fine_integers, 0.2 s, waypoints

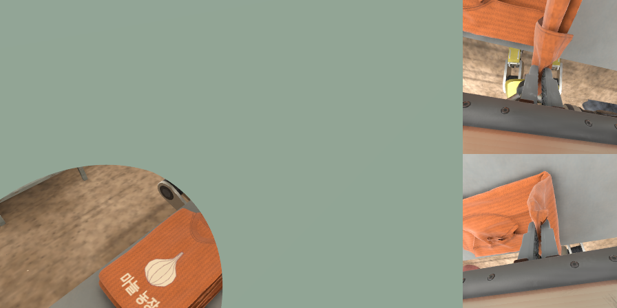R 439 -72 208, -12 6 -99, -18 -98 -4, 6. L 237 -34 210, -13 2 -99, -17 -99 0, 8. Base. Camera 739 -862 750, -47 69 -56, 85 52 -8
43854,-7204,20824,-30718,2704,1937,623,23724,-3411,21003,-31110,2667,2091,758,0,0,0

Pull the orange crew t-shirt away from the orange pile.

43936,-5578,21725,-30726,2697,1938,532,23876,-1858,21902,-31102,2678,2098,581,-1,-3,4
